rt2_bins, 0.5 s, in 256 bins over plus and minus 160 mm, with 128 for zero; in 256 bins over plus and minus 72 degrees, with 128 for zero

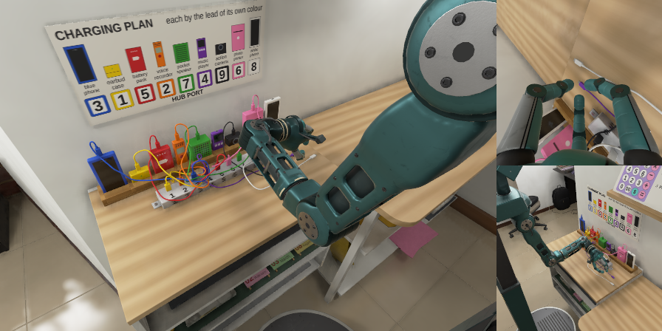R 464 -224 83, 15 -63 -76, 12 78 -62, 22, tips 0 -19 153, 16 9 153, -17 10 152. Base. Camera 10 283 592, 61 -42 -67, -55 -83 1

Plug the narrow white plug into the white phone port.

0 126 109 108 114 145 133 218 128 128 128 128 128 128 128 128 128 128 128 128
